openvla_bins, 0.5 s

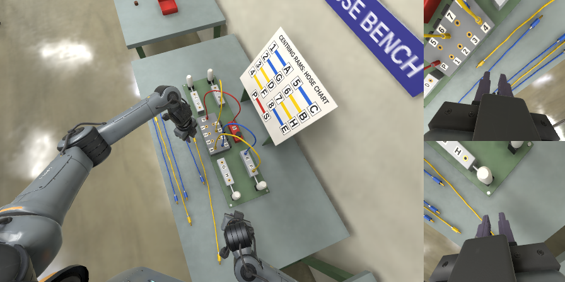R 90 311 745, 7 17 98, 95 28 -12, 20. L -104 -16 872, 6 40 91, -57 76 -30, 20. Base. Camera 970, 0 -36 -93

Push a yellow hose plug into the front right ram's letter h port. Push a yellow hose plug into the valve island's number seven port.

104 186 133 80 105 98 53 135 129 155 163 112 191 53 128 128 128
